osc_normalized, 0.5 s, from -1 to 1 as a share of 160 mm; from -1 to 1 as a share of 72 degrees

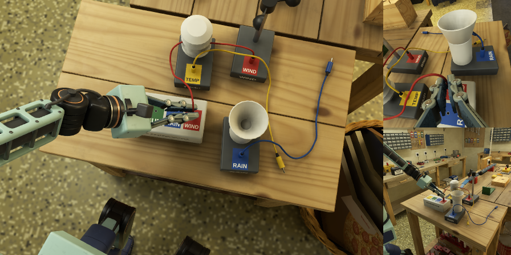R 456 29 114, 49 -62 -61, -79 -61 -1, 6. Base. Camera 255 -83 1025, 19 10 -98, 46 -89 0

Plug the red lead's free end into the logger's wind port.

[0.004, -0.002, -0.035, 0.000, 0.000, 0.000, 1.00, 0.000, 0.000, 0.000]
